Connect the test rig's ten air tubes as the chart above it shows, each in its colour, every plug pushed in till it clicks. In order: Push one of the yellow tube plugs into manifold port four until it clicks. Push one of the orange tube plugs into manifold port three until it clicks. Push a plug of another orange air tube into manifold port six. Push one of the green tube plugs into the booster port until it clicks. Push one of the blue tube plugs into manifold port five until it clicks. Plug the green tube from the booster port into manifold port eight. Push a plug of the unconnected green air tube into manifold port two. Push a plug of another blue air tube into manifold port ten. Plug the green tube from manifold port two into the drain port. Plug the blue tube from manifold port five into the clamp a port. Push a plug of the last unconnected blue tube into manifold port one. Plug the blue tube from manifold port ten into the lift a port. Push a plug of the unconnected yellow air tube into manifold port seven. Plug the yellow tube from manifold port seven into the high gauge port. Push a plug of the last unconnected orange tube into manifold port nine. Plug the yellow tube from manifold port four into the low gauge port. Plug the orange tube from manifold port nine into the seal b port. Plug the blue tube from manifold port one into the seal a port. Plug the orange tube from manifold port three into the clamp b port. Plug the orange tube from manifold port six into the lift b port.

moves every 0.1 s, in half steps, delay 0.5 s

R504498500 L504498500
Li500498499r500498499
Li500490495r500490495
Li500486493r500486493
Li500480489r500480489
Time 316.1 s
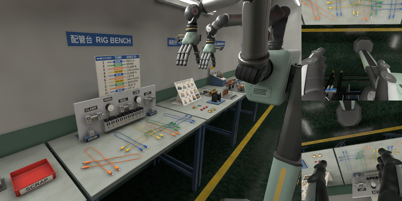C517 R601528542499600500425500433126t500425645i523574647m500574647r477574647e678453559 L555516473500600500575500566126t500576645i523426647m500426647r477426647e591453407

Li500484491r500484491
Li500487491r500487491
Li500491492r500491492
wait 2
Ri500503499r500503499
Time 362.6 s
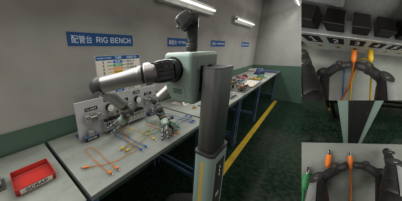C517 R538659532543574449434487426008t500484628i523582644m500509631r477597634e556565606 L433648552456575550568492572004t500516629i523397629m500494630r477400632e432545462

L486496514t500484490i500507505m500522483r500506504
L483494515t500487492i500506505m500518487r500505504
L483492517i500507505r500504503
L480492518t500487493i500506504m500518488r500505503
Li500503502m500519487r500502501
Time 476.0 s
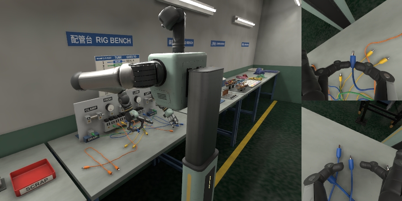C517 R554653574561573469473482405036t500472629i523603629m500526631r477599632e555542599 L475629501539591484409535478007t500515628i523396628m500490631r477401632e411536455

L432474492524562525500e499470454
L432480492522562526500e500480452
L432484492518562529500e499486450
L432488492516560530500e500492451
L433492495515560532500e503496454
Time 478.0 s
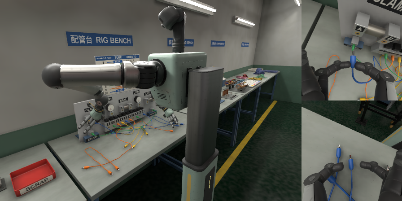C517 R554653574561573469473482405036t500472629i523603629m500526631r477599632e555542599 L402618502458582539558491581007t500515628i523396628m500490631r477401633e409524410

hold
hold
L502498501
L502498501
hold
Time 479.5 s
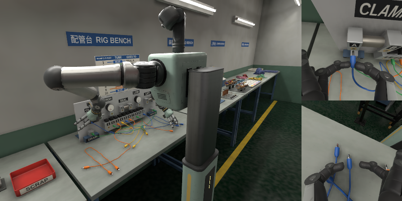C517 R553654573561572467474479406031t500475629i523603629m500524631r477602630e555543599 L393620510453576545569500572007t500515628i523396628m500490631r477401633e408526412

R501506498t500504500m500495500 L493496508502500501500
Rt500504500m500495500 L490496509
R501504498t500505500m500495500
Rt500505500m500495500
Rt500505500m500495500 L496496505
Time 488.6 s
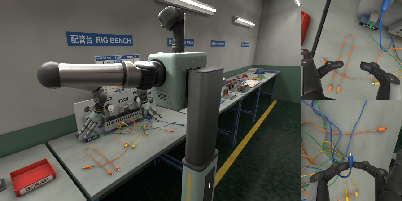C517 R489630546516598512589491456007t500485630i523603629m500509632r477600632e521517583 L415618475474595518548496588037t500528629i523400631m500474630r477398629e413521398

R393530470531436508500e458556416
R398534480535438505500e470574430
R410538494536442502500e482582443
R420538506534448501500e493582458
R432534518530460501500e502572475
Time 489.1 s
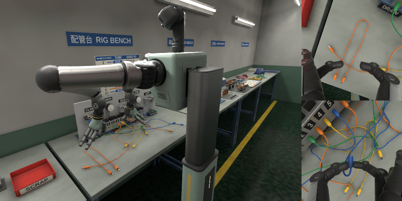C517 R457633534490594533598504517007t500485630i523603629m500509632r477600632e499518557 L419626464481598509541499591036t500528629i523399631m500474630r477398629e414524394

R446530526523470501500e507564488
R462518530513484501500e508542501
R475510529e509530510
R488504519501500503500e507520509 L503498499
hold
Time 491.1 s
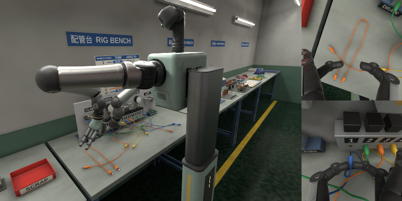C517 R422646537462576552569486571007t500485630i523603629m500509632r477600632e493547540 L419626464481598509541499591036t500528629i523399631m500474630r477398629e414524394

R501496509503494503500e507506516 L504496501
R498496506501496503500e506508511
R496498505e505508509 L504498500
R495498507e505512504
R494498509e505512504
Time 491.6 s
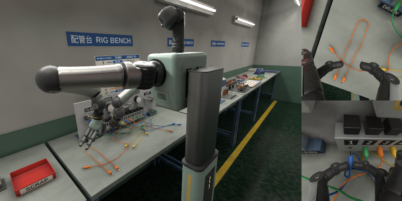C517 R421645538459575552567486573007t500485630i523603629m500509632r477600632e494547542 L419626464481598509541499591036t500528629i523399631m500474630r477398629e414524394

R494498509e505510504
R494496510e503508503
R493496512e505512504
R493498512501500503500
hold
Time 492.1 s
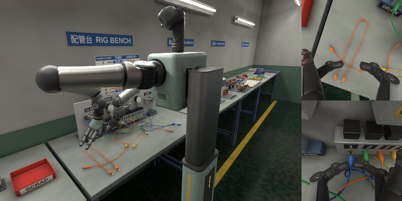C517 R419645540457574552566486574007t500485630i523603629m500509632r477600632e496549545 L419625464481598509541499591036t500528629i523399631m500474630r477398629e414524394

hold
R500496504t500515491m500477484r500501499
R504496501t500505497m500491495r500501500e504510501
R504498500t500499500m500500501r500499500e507516505
R507500499m500501500r500501500e506514502
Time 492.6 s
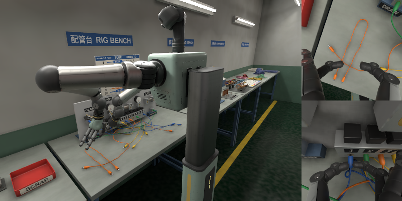C517 R418645542457574552565486575007t500485630i523603629m500509632r477600632e497551546 L419625464481598509541499591036t500528629i523399631m500474630r477398629e414524394

R517504496t500499500r500501500e506512502
R525508493498502499500t500498500m500502500
R519508495t500496500m500504500
R511504500t500494499m500508499r500501500
Rt500496499r500502499
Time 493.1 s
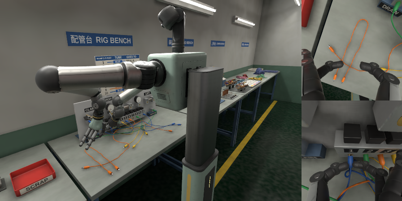C517 R418645542457574552565486574007t500484630i523603629m500509633r477599632e498553547 L419626464481598509541499591036t500528629i523399631m500474630r477398629e414524394

Rt500499499
R503498499t500502499m500502499r500501499
Rt500503499
Rr500501499
Rr500501499
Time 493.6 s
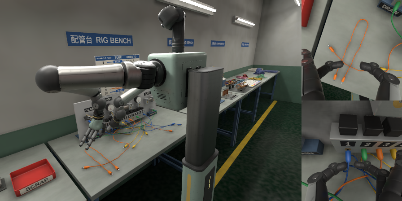C517 R421647541457574552566486574017t500479630i523603629m500514632r477601631e499555549 L419626464481598509541499591036t500528629i523399631m500474630r477398629e414524394

hold
R503498499
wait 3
Rt500503500m500496500
Rt500504500m500495500
Rt500504500m500495500
Rt500499500m500495500
Rm500495500
Rm500495500
Rm500495500
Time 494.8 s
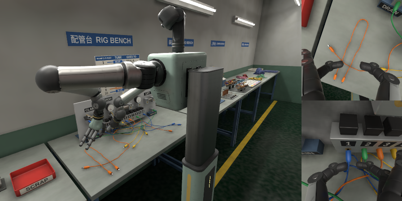C517 R421647541458574552566486574018t500481629i523603629m500517631r477603629e499555548 L419626464481598509541499591036t500528629i523399631m500474630r477398629e414524394

Rm500495500
Rm500495500
Rm500495500
Rt500502500m500497500
Rt500507498i500498502m500494496r500498502
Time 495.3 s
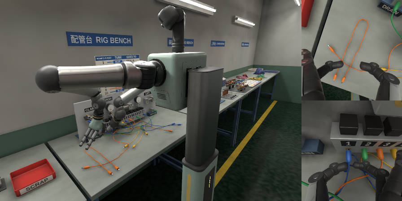C517 R421647541458574552566486574010t500482629i523603629m500509631r477603629e499555548 L419626464481598509541499591036t500528629i523399631m500474630r477398629e414524394

R502498501t500513494i500495504m500485489r500494505
R499500504t500518490i500494505m500478481
R497500507t500517490i500494505m500477481r500494505
R493498512t500517489i500494505m500478481r500494505
R490496515t500517490i500494505m500478482r500494505
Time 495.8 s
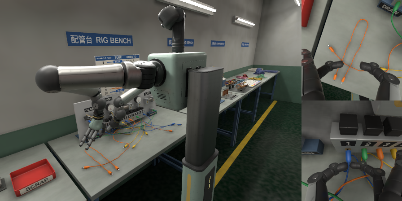C517 R421647541458574552566486574004t500482629i523603629m500503631r477603629e499555548 L419626464481598509541499591036t500528629i523399631m500474630r477398629e414524394

R488494519i500493505r500493505
R487494523i500493504
R484494524i500493504
R484494524i500493504r500497502
Ri500493504r500496502
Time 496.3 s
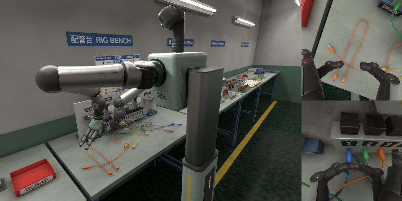C517 R421648541458575551566486574000t500487628i523596634m500500628r477596635e499555548 L419625464481598509541499591036t500528629i523399631m500474630r477398629e414524394

hold
Ri500493504
Rr500496502
R491492516t500514491i500495502m500481485r500498501 L504500501
R497494507t500503498i500504497m500498495r500506496 L507500503
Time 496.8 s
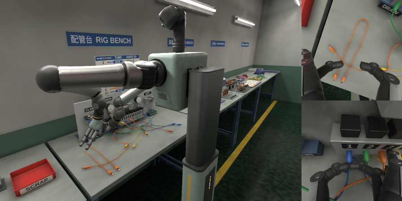C517 R420648542458575551565486574000t500487628i523588640m500500628r477589640e499555548 L419625464481598509541499591036t500528629i523399631m500474630r477398629e414524394

R501494503t500491501m500518501r500513491 L508498501
R503494499t500485502i500516489m500524502r500513491
R512482492500502500500t500483502i500514490m500528502r500512491
R528468479498506499500i500512491m500520502r500508494
R540460475492516499500t500495500i500505496m500509500
R547460480486528498500m500501500
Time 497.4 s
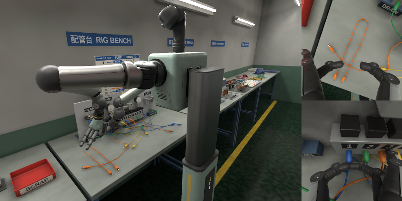C517 R420648542458574552566486574000t500487628i523585641m500500629r477586641e499555547 L419626464481598509541499591036t500528629i523399631m500474630r477398629e414524395

R550464483482538497500m500497500e486476486 L504498501
R560468490483546495500e466416473
R575466500483556493500e464386472
R594466514484564491500t500501500e476396484
R606466521486566492500e493416506
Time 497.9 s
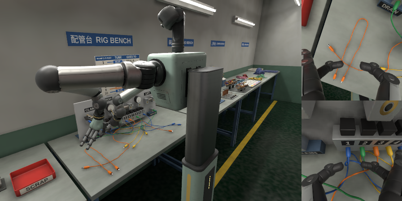C517 R424642538461576552570488570040t500472629i523602629m500529630r477602630e499554548 L420625464481598509541499591036t500528629i523399631m500474630r477398629e414524395

R617470532489568491500e504430521 Le499500502
R622474539493566491500e513442531
R625478542496566490500e515442532 Le503506499
R625480542500562489500e517438526
R625484544503558488500e520440525
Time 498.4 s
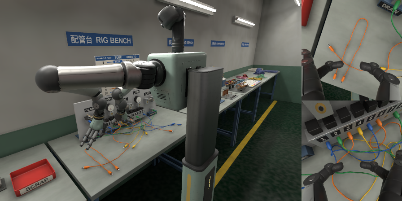C517 R442634536486585551594495535037t500472629i523603629m500526630r477603629e493535545 L420626464481598509541499591036t500528629i523399631m500474630r477398629e414524395

R628484547504556489500e526448532
R629488550507554488500e533470548
R626492551509550489500e536492555
R625494553511548489500e536486549
R625498553512546487500e537492547
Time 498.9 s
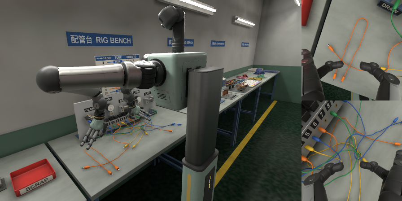C517 R474628545520588544597490477036t500472629i523603629m500526630r477603629e497517554 L420626464481598509541500591036t500528629i523399631m500474630r477398629e414525394

R616502549513544488500
R605508544513540488500
R583516535511528489500
R557520525507516494500
R530516512503506497500
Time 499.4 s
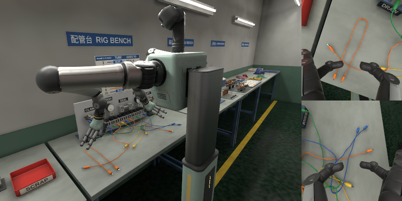C517 R509625558546582534574486434036t500472629i523603629m500526630r477603629e506509566 L420625464481598509541500591036t500528629i523399631m500474630r477398629e414525394

hold
hold
hold
hold
R504500501
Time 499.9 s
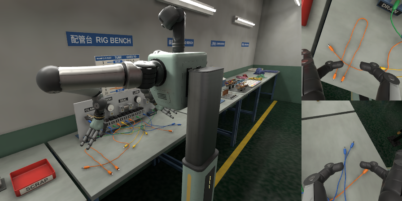C517 R533629568562574525549488414036t500472629i523603629m500526630r477603629e516513578 L420625464481598509541500591036t500528629i523399631m500474630r477398629e414525394

hold
hold
R502502501
hold
hold
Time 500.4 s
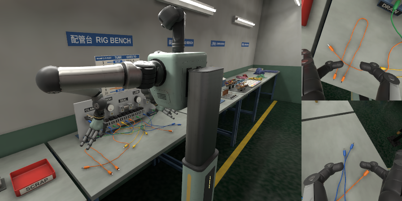C517 R534629569563574525548488413036t500472629i523603629m500526630r477603629e516514578 L420626464481598509541499591036t500528629i523399631m500474630r477398629e414525394

hold
B500495500
B501482500
B502467500
B502461500
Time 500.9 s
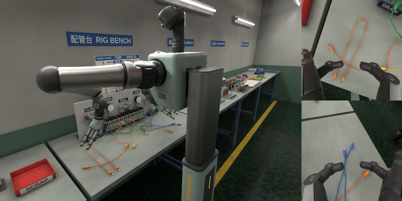C517 R534630569563574525548488413036t500472629i523603629m500526630r477603629e516515578 L420626464481598509541499591036t500528629i523399631m500474630r477398629e414525394

B501465500
B501479500
hold
hold
hold
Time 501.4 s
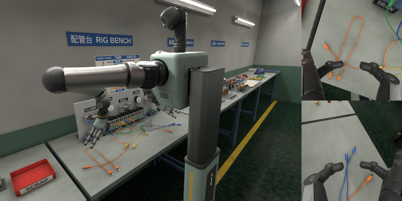C517 R540629575563573525548488413036t500472629i523603629m500526630r477603629e521515584 L425626470482598509541499591036t500528629i523399631m500474630r477398629e419525400

hold
hold
hold
hold
hold
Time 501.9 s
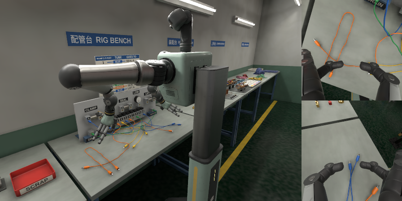C517 R545630581563574525548488413036t500472629i523603629m500526630r477603629e527515591 L431626476481598509541499591036t500528629i523399631m500474630r477398629e426525406

hold
R500502496 L501500496500498500500
R503520499 L511502504497490501500
R506544500 L521504513494478500500
R504574500 L534508522487462499500
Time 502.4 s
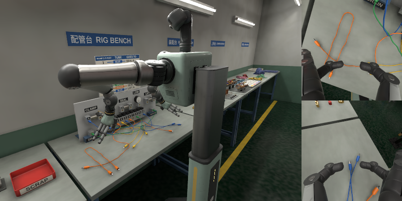C517 R546630582563574525548488413036t500472629i523603629m500526630r477603629e527515591 L431625477481598509541500591036t500528629i523399631m500474630r477398629e425525407

R503592497 L543512526482446501500
R503582497e493578491 L551514529481438505500e475492675
R503558497e501560496 L557514529479434509500e495482690
R503530497 L560514528480430513500e520476698
L558516528478432517500e537478681
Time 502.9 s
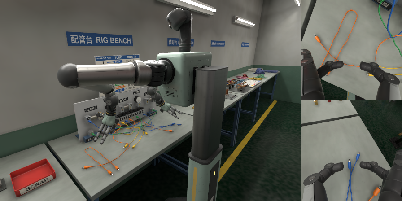C517 R545636581563573525548488413036t500472629i523603629m500526630r477603629e526519591 L433626478481598503529502596036t500528629i523399631m500474630r477398629e423524413

L558520528479434520500e556492667
L559526530480434524500e566506652
L557532529478436528500e577524636
L555542531479438530500e583540620
L553556528480444533500e582570602
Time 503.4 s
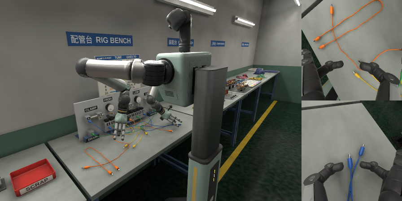C517 R545653581563573525548488413036t500472629i523603629m500526630r477603629e524536589 L447631485481594473470520593036t500528629i523399631m500474630r477398629e419520460

L550564525481452531500e577588576
L536560517489470522500e556580544
L521552506496488511500e532566517
L508528501e512536503
L503508499
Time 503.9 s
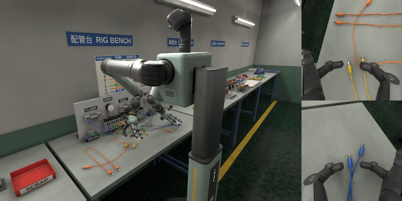C517 R546653581563574525548488413036t500472629i523603629m500526630r477603629e524536589 L462640492483581444418520554036t500528629i523399631m500474630r477398629e438524499

hold
hold
hold
hold
L501498498500498500500
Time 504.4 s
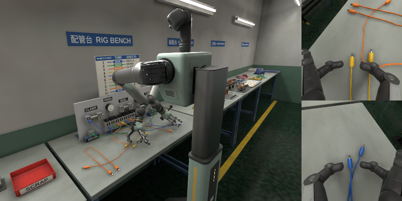C517 R546653581563574525548488413036t500472629i523603629m500526630r477603629e524536589 L469652496484574434407512536036t500528629i523399631m500474630r477398629e451542510

R499498497
L501500496500500500500
hold
R501498496
L501498498
R501498498
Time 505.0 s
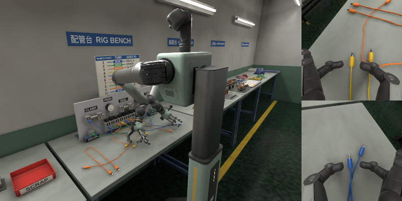C517 R546653581563574525548488413036t500472629i523603629m500526630r477603629e524536589 L469652496485574434407512535036t500528629i523399631m500474630r477398629e451542510

Re505508504
Re514516512
Re521522517
R503500499t500503500m500497500e518520514
R503506497500494500500t500504500m500496500e507516503
R503510497500492500500t500504500m500496500e493514491
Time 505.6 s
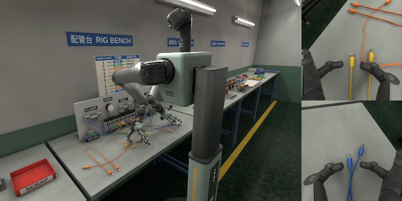C517 R545652581563574525548488413036t500472629i523603629m500526630r477603629e524536589 L469652495484574434407512536036t500528629i523399631m500474630r477398629e451542510

R501514496500492500500t500504500m500496500e488506487
R501516496m500496500e488506487
R503518497t500503500m500496501
R501516498t500503500m500496501
R500510500t500503500m500495500
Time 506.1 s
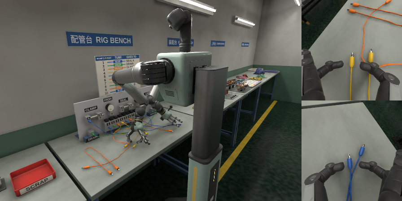C517 R546653581562574526551487415031t500475629i523603629m500523630r477603629e528540592 L469652496484574434407512536036t500528629i523399631m500474630r477398629e451542510

R503506499t500504500m500495500
Rt500504500m500495500
R501502498t500504500m500495500
Rt500504500m500495500
Rt500504500m500495500
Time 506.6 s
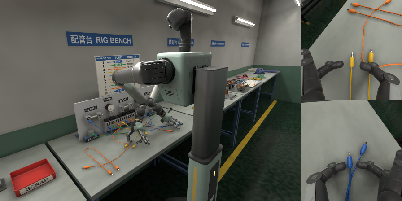C517 R546658581562574528553487416022t500478629i523603629m500518631r477603629e525543589 L469652495484574434407512536036t500528629i523399631m500474630r477398629e451542510

Rt500504500m500495500
Rt500505497i500498502m500491495r500499501
Rt500512493i500494505m500481487r500496503
Rt500517488m500473478r500493506
Ri500494505m500473479
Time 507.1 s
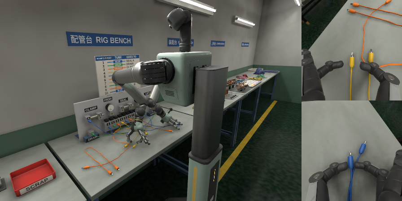C517 R546659581562574528553488416011t500483629i523603629m500511631r477603629e525544589 L469652495484574434407512536036t500528629i523399631m500474630r477398629e451542510

Rt500517488i500494505r500494505
Ri500494505r500494505
Rt500518488i500493505r500493505
Ri500506495r500507494
Ri500506495r500511490
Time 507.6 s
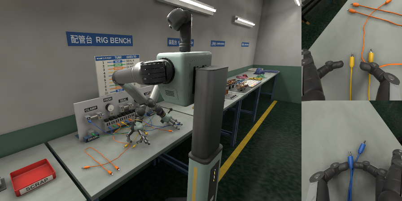C517 R546659581562574528553488416008t500485629i523598633m500510631r477598633e525544589 L469652495484574434407512536036t500528629i523399631m500474630r477398629e451542510

Ri500508493r500510491
Ri500508493r500508492
Rr500501499
Rr500498502
hold
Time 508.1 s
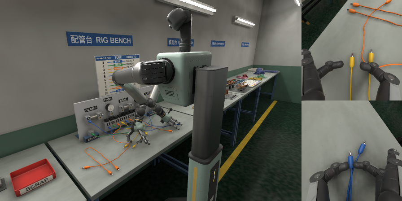C517 R546659580562574527553487416008t500485629i523594637m500510631r477597634e525544589 L469652495484574434407512536036t500528629i523399631m500474630r477398629e451542510

hold
hold
hold
hold
Re509512506
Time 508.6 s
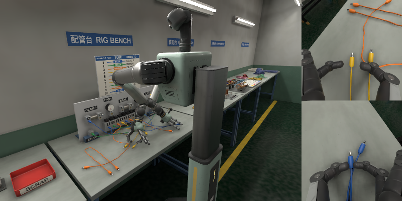C517 R546659580562574528553487416008t500485629i523603629m500510631r477605627e525544589 L469652495484574434407512536036t500528629i523399631m500474630r477398629e451542510

Re522520515
R501498498e526522517
R500476500499496502500e527502524
R497446503497492503500e516468524
R486412507490478509500e497402518
R480386513484462513500e497352514 Le502498501
R470376520483450515500e517348516
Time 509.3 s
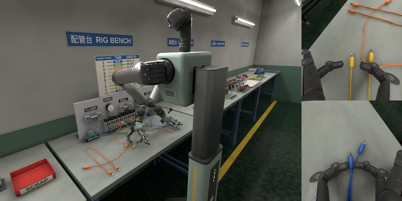C517 R546659581562574528553487416008t500485629i523603628m500510631r477603629e528546590 L469652495484574434407512536036t500528629i523399631m500474630r477398629e451542510

R464382524483442517500e546366521
R461400527483436515500e557388519
R457418532488432514500e564406517
R455440531492434514500e564432517
R453456531497434514500e573460527
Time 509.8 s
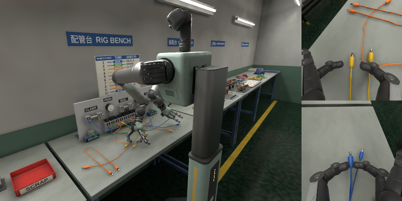C517 R543642583552579532567486427008t500485630i523603628m500510631r477603629e531528596 L469652496485574434407512536036t500528629i523399631m500474630r477398629e451542510

R451470532500432515500e576486531
R449484536505432515500e584514538
R446498537509432515500e600552551
R448510537512434513500e613578552
R449518540514440512500e613586541
